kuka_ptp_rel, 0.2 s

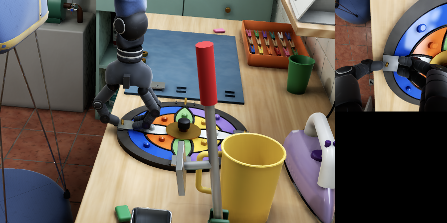R joints 116 64 -124 125 -76 4 140, 589 -414 857, 0 0 -100, 99 13 0, 32, tips 0 -29 159, 15 25 160, -15 25 160. Torso joints 613. Base. Camera 869 -1579 1522, -14 88 -46, 98 19 7

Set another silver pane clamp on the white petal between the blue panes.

GRIP(40.7)
SET_thumb({thumb_x 0.0, thumb_y -3.6, thumb_z 0.1})
SET_index({index_x 0.0, index_y 3.6, index_z 0.0})
SET_middle({middle_x 0.0, middle_y 3.6, middle_z -0.1})
